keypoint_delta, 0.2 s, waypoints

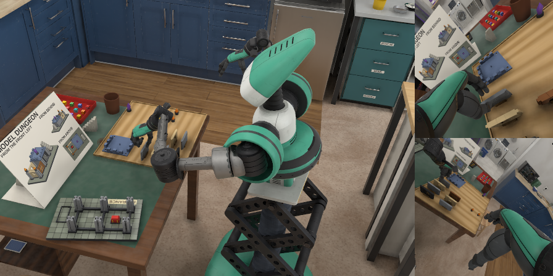R 155 939 1631, -1 100 0, -97 -1 23, 96, tips 15 -12 123, 21 106 124, 4 106 125, -13 107 122, -28 104 102. L -240 1176 1412, 0 100 -1, 97 0 -24, 21, tips 15 -29 124, 23 -64 126, 6 -65 125, -10 -40 66, -22 -39 60. Base. Camera 1255, 2 62 78, 100 -4 0

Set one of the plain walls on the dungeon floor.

R500500500500501500501501500t500500500i500500500 L502520510492500502508500498t500495500i500505499m500504500r500500499l501499499 B500500501
